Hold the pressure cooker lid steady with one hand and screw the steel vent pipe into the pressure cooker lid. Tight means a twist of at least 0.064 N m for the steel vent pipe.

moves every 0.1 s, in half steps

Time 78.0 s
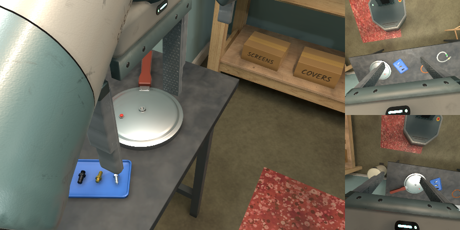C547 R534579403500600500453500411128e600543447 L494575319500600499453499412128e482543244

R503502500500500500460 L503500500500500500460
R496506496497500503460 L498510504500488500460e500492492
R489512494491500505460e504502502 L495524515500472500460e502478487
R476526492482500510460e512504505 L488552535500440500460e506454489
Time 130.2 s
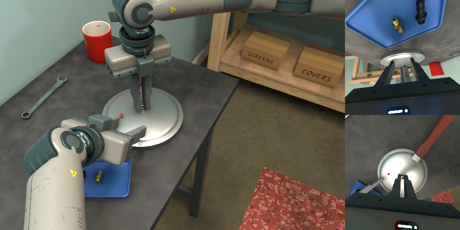C547 R485640390500600500590500543011e565578419 L479641376530560574407500538057e488592247

R503502500500556500500
R503502500500556500500
R503502500500556500500
R503502500499554499500
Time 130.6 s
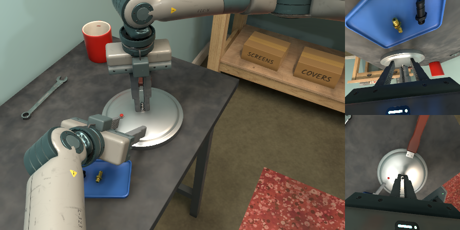C547 R485640390500600500599500514011e565579418 L479641376530560574407500538057e488592247

R503502500499554499500
R503502500499554499500
R503502500500556500500
R503502500500554500500
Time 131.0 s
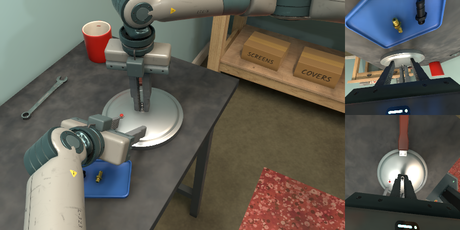C547 R485640390500600500599500485011e565580418 L479641376530560574407500538057e488592247

R503502500500544500500
R501502501500484500500
hold
hold
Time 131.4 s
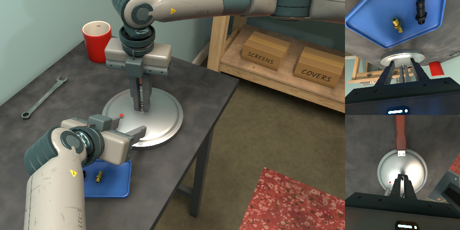C547 R485640390500600501599500485011e565580418 L479641376530560574407500538057e488592247

hold
hold
R501502501500516500500
R501502501500530500500
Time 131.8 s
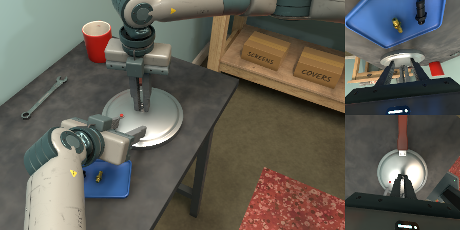C547 R485640390500600501599500484011e565580418 L479641376530560574407500538057e488592247

R501502501500532500500
hold
hold
hold
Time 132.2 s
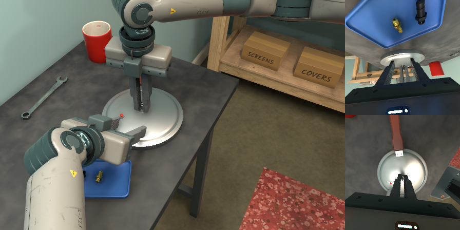C547 R485640390500600501596500473011e565581418 L479641376530560574407500538057e488592247

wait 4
R500502503
hold
hold
hold
R500504503500500500523
hold
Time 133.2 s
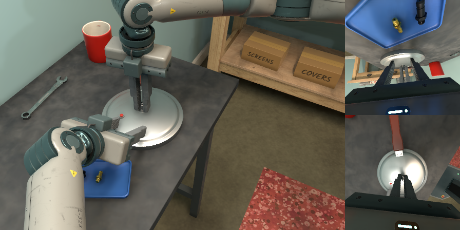C547 R485640390500600501596500473011e565581418 L479641376530560574407500538057e488592247

hold
hold
R501494501 L503516500
R501482501 L503506500
R504458504 L503488495
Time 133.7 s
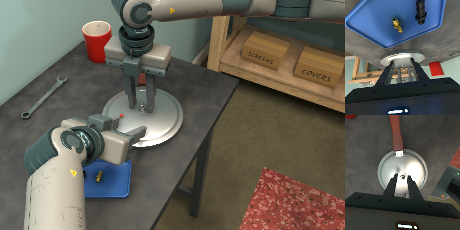C547 R485640390500600501596500473034e565580418 L479641376530560574407500538057e487592247

R511432506 L502462485
R528410513 L502434463
R550396523e529434547 L501412435
R562400527e541426557 L502414418
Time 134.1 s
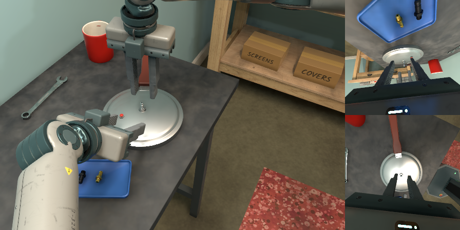C547 R487627392500600501596500473034e567574421 L479633371529562573407500537057e486586242

R561414529e541422555 L502424418
R548440521e533438540 L504444435
R530466513e516458521 L504466459
hold
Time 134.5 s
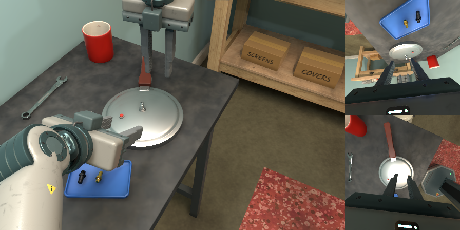C547 R495616396499600501596501473034e573563429 L479623360529562573407500537057e485580230

hold
hold
hold
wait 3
R504502499 L503502500
